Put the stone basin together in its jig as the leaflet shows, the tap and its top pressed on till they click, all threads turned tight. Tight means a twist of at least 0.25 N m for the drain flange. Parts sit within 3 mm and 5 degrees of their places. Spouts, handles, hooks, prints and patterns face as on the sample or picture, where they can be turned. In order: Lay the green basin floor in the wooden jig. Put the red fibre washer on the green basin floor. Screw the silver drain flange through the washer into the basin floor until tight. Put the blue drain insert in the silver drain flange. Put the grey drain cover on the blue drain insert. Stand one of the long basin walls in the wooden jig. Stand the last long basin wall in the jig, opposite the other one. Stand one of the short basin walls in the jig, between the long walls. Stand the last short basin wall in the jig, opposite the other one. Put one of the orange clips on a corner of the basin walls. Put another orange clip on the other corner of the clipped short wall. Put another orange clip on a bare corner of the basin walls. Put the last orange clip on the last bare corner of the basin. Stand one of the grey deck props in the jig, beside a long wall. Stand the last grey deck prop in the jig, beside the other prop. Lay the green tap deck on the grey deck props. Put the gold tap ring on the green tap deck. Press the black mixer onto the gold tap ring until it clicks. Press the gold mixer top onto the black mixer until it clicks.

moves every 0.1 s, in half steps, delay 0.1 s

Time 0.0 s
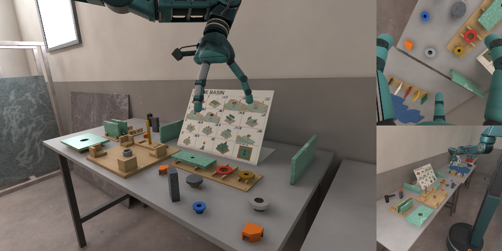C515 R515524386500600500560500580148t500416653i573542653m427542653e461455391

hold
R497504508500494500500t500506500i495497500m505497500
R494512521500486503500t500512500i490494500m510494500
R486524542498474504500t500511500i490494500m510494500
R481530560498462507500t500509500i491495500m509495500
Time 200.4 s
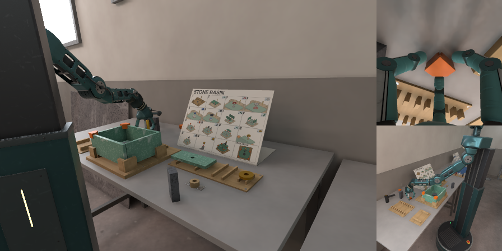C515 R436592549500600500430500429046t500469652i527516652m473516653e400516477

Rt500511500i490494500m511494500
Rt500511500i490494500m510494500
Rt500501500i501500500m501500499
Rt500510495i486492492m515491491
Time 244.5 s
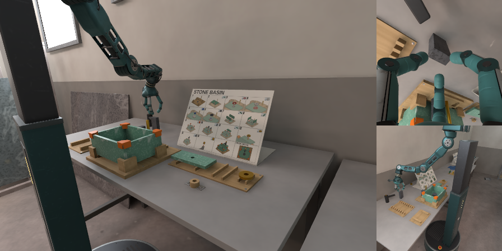C515 R446566575508599493578490438042t500471653i525514652m475514653e430497507

hold
R502502501
hold
hold
hold
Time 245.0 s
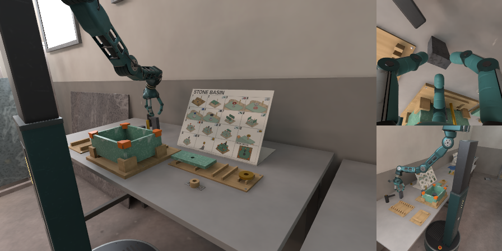C515 R446567575508599493576490436042t500471653i525514652m475514653e430497507

R496516499
R491534499
R494540498
R498534499
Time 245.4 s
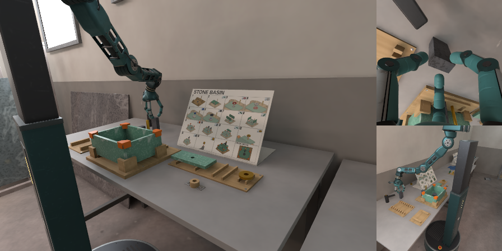C515 R445573575508599493576490436042t500471653i525514652m475514653e430496508

R500520500501500498500
hold
hold
hold
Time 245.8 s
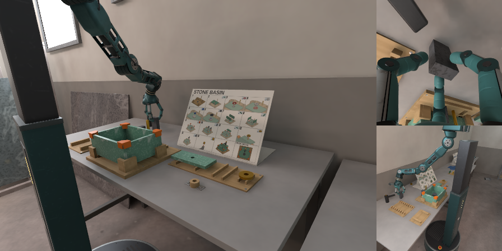C515 R445576575508599493576489436042t500471653i525514652m475514653e430495509

R500500500t500506500i496497500m505497500
Rt500512500i491495500m510494500
Rt500513500i490494500m511494500
Rt500512500i490494500m511494500
Rt500503498i496498498m505497497
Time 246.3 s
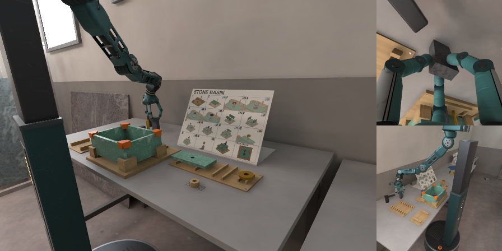C515 R445576575508599493576489436026t500480653i519511653m481511653e430495509

Rt500508495i488493493m513492492
Rt500514491i480489486m521488485
Rt500516491i478487486m523487485
Rt500514492m522488486
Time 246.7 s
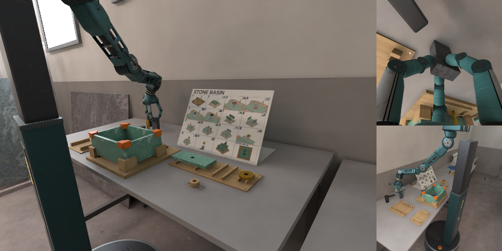C515 R445576575508599493576489436022t500483652i518510652m483510652e430495509

Rt500513493
hold
Rt500512494i478488487m522488487
hold
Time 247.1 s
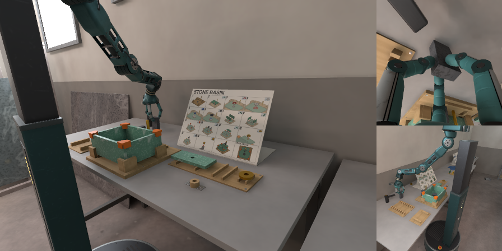C515 R445576575508599493576489436021t500484651i518510652m483510652e430495509

Ri478488487m522489486
Ri478489487m522489486
Ri478489487m522489486
R500496500i478489487m522489487
Ri478489487m522489487
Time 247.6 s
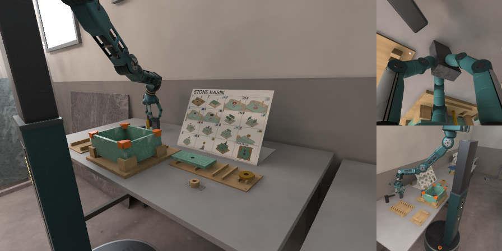C515 R445576575508599493576489436021t500484651i518510652m483510652e430495509

Ri477489487m523489487
Ri477489487m523489487
R498496499i477489487m523490487
R498482499i477489486m523490486
R501466496i477489486m523490486
R507458480500510503500i477490486m523490486
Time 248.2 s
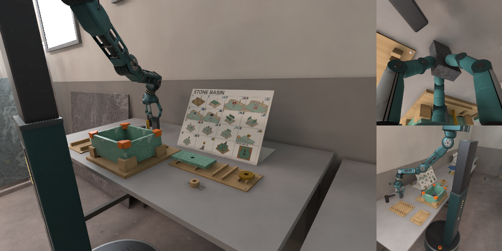C515 R445573575508599494576490436021t500484651i518510652m483510652e430497507

R514456456500524503500t500511495i477490487m523490487
R522460427501540506500i477490487m523490487
R527466404503550507500i477490487m524490487
R532474390501558508500i477490486m524491486
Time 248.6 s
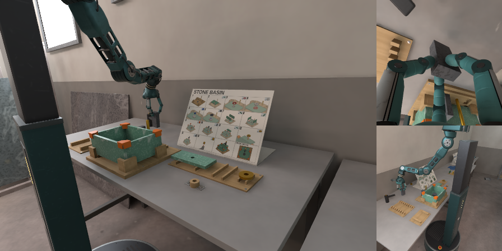C515 R448565564503600493562492422021t500484651i518510652m483510652e427507491

R535478382501564508500i477490486m524491486
R536484381499566509500i477490486m524491486
R536490378497566508500i477490487m524491486
R536496378496566509500i477491487m524491486
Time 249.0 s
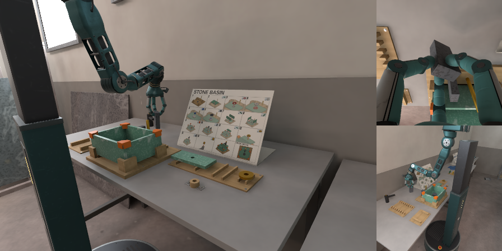C515 R454561542495600495527496404021t500484651i518510652m483510652e423513475

R534500377494566508500i476491487m524491486
R531502377491566509500i476491487m524491486
R528504378490566510500i476491487m524491486
R524504384489562509500i476491487m524491486
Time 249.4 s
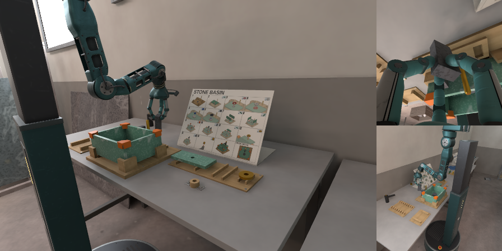C515 R461561513484599496474492404021t500484651i518510652m483510652e413516459

R519506398489554509500i476491487m525491486
R514506414489544509500i476491487m525491486
R513508430490536507500i476491487m525492486
R509518457492524504500t500511495i476491487m525492486
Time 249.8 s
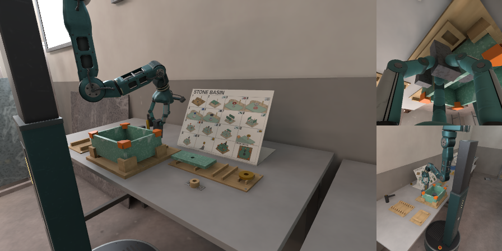C515 R464562493476597497441483421021t500484651i518510652m483510652e407516456

R503526478i476491487m525492486
R501518491497502500500i476491486m525492485
R501506498i476492486m525492485
Ri476492487m525492486
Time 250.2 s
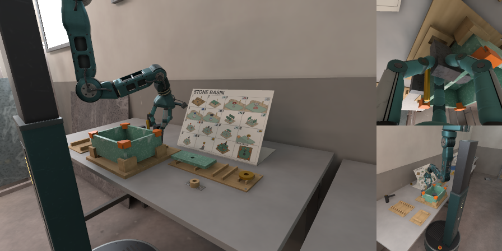C515 R465567488474596497435480426021t500484651i518510652m483510652e407516456

R502498501t500510495i476492487m524492486
Ri476492487m525492486
Ri476492487m525492486
Ri476492487m525492486
R500500500t500510496i476492487m525492486
Ri476492487m525492486
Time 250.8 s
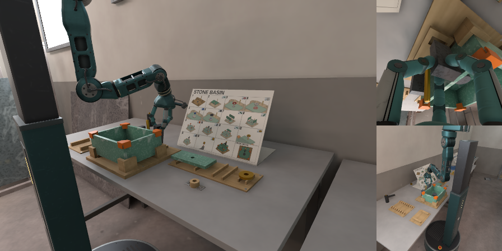C515 R465567488474597497435480426021t500484651i518510652m483510652e407516456

Ri476492487m525493486
Ri476492487m525493486
Ri476492487m525493486
R502500501499502502500i476492487m525493486
R505502503499502504500i476492487m525493486
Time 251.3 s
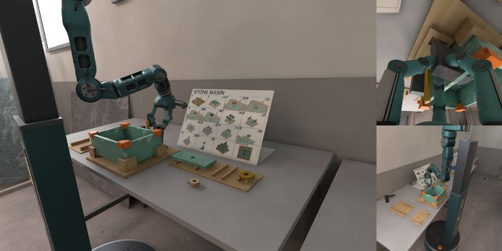C515 R465567488474596497435480427021t500484652i518510652m483510652e407516456

R504504505499502504500t500509496i476492487m525493486
R502508504i476492487m525493486
R502510501i476492487m525493486
R500510500i476492487m525493486
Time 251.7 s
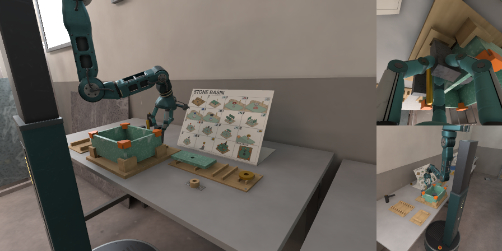C515 R466569489472596496435478427021t500483652i518510652m483510652e408516456

R501508498i476492487m525493486
R506504499i476492487m525493486
R507500500i475492487m525493486
R506500502i475492486m525493486
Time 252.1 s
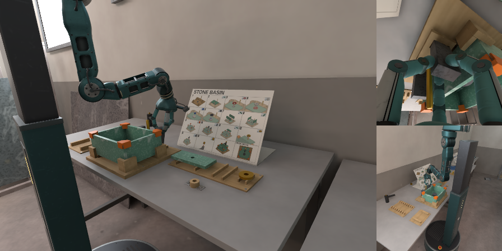C515 R466570489472596497435478427021t500483652i518510652m483510652e409516456

R502502501500500497500i475492486m525493486
R494502501497500490500i475492486m525493486
R490502500497500488500i475493486m525494486
R489502502498500486500i475493486m525494486
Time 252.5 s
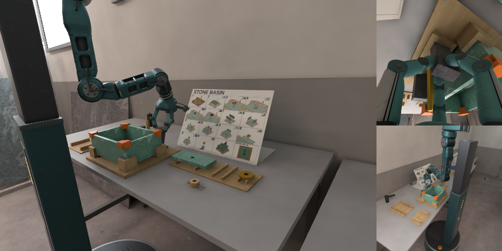C515 R466571489476597495434480427021t500483652i518510652m483510652e406516455

R489502502496500485500t500508496i475493486m525494486
R488504503496500485500i475493486m525494486
R488504503497500488500i475493486m525494486
R489504502497500488500i475493486m525494486
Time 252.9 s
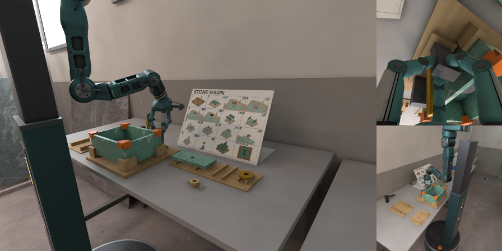C515 R463572490486599493432485428021t500483651i518510652m483510652e400516452

R492504501497500490500i475493486m525494486
R494504501499500494500i475493486m525494486
R497504500i475493486m525494486
Ri475493486m525494486
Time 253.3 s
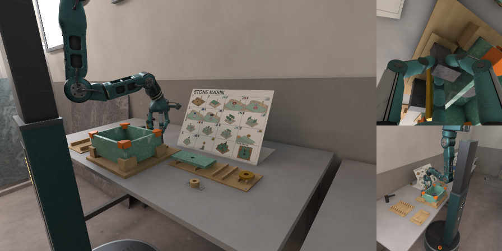C515 R462572490491599492432488428021t500483651i518510651m483510652e398515450

Ri475493487m526494487
Ri475493487m526494487
Ri475493487m526494487
R500502500t500504498i487496494m513496494
R500500500t500499500i499500500m501500500
Ri501500500m499500500
Rt500498500i501501500m499501500
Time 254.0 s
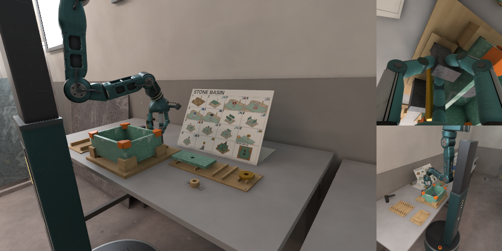C515 R462572490491599492432488428024t500483651i519511652m482510652e398515450

Rt500498500i501501500m499501500
Rt500497500i502501500m498501500
Rt500496500i503502499m497502499
Rt500497500i502501500
Ri500500499
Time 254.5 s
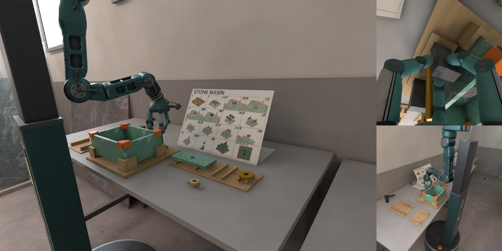C515 R462573490491599492432488428031t500478651i522512652m479512652e398515450

Rt500497500i500500501m499500500
Rt500497501m500500501
R500490500t500492501i505503501m495503501
R500474500t500487501i510506501m490506501
R506456495500496500500t500483500i514508500m486508500
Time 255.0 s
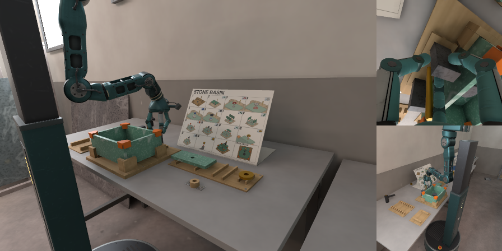C515 R462571490491599492432488428039t500472652i524514652m476514652e398515450

R514446483502490501500t500482500i516509500m484509500
R531450463503478502500t500482500i517510500m483510500
R550464440505462503500t500482500i517510500m483510500
R570480422506448502500t500482500i517510500m483510500
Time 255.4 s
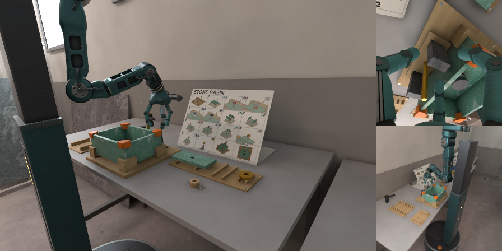C515 R467561485491599493440489420082t500450653i542524653m457525653e402516454

R584494413509438501500t500482500i517510500m484509500
R588512411507432500500
R587536412507432497500i506504499
R579554421507438497500
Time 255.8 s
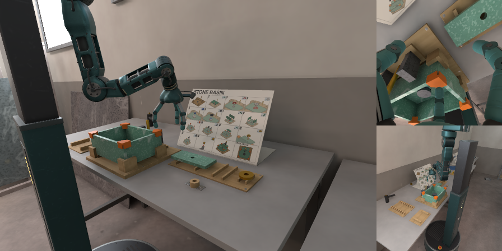C515 R484561467493600495481494402123t500430653i561535653m440535653e422515456

R570564432505444496500
R561564443503450495500
R547558455503460495500
R533550467502472497500
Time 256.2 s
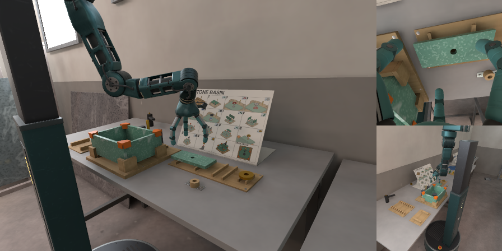C515 R497573454497600497516498401125t500429653i561535652m439535653e437512451

R516542484501484498500
R505530493
hold
R500504500
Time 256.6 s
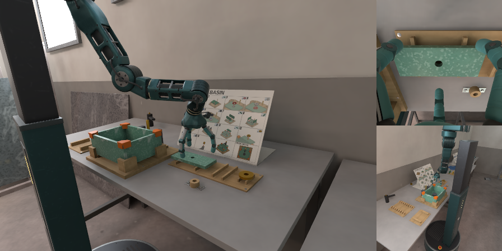C515 R501582450498600499529500404125t500429653i561535652m439535653e445508448

hold
hold
R503512507
R506526512
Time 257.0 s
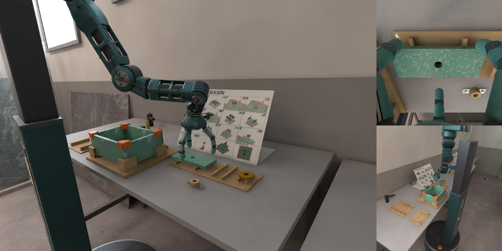C515 R502582450498600499529499404125t500429653i561535652m439535653e446508448

R505532511
R504530505
R502518501
R500506500
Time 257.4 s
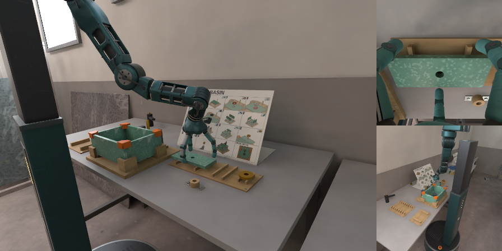C515 R502589452498600499529499404125t500429653i561535652m439535653e449507448

hold
hold
R502500504t500507500i495497500m504498500
R505500506t500513500i490494500m509495500
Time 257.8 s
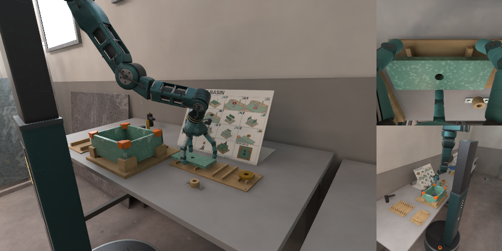C515 R502589452498600499529499404123t500430653i560535652m440535653e449507448

R505500506i489494500m509495500
R505500503i489494500m499501500
R505498503t500503500i489494500
R507498505t500503500i489494500
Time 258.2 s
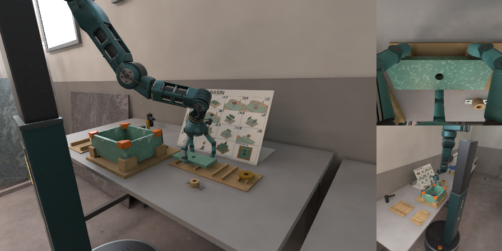C515 R503589453498600499529499404104t500442653i549528652m443533653e449506449

R504500505t500505500i489494500
R504500505t500507500i490494500
Rt500507500i490494500
Rt500506500i490494500
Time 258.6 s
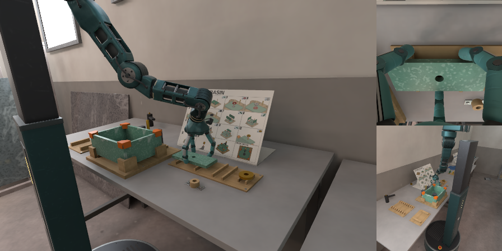C515 R504589454498600499529499404092t500449653i535520652m439535652e451506449

R502500501t500508500i490494500m501500500
R502500504t500512500i496498500
R504500505t500512500i496498500
Rt500513499i497498500
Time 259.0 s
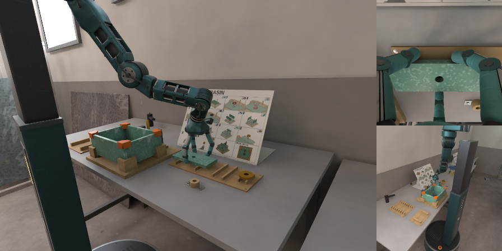C515 R505589454498600499529499404078t500461653i527516652m438536652e451505449

R503500502t500504498i494497498m507496501
R504500505t500517493i476486488m531482500
R504500505t500531483i459477469m555468488
R504500505t500540474i452472451m571459471
